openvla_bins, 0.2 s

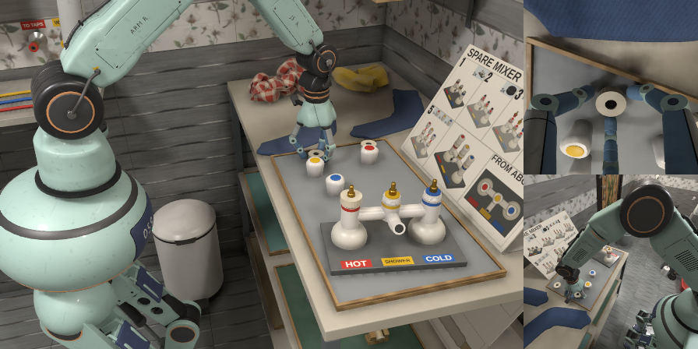R 139 -55 1202, 6 84 55, 100 -7 0, 48, tips 0 -32 147, 28 16 146, -27 16 146. Base. Camera 645, -6 -84 -54

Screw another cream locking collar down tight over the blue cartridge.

128 128 128 128 128 128 70 128 133 128 125 127 128 131 127 128 128 128 128
